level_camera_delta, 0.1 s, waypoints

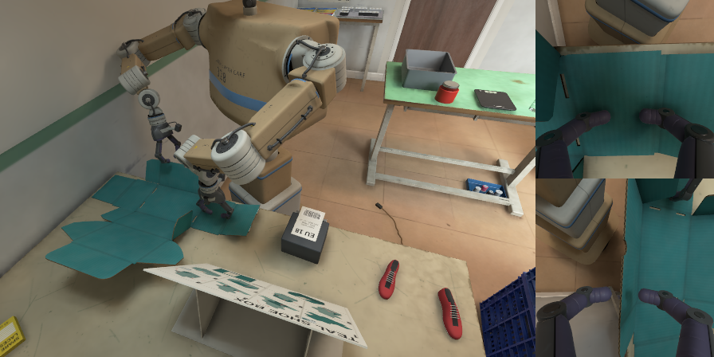R -391 639 756, 15 94 -31, -29 -26 -92, 32, tips 0 -24 131, 0 24 131. L -206 733 557, -1 100 0, 95 1 -32, 34, tips 0 25 130, 0 -25 131. Base. Camera 735, -2 70 71, 100 3 0

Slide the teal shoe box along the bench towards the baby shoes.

R493532486496500495501t500499500i500500500 L500502500500500501501t500500501i500500500 B500500500
